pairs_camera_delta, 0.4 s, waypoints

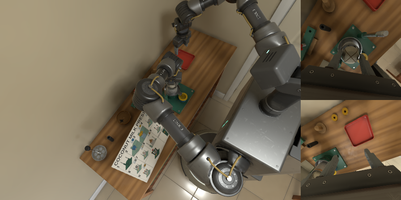R 195 -324 1154, 11 41 91, 72 -66 21, 78. L 132 -106 1115, 14 24 96, 99 7 -16, 51. Base. Camera 1993, -11 -41 -91

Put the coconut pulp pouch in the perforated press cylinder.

R: position x=+0 y=+0 z=+0 | L: position x=+1 y=+4 z=+8 rotation rx=+0.2 ry=-0.2 rz=+0.1 grip=-2 | base forward=+0 left=+0 turn_left=+0.0
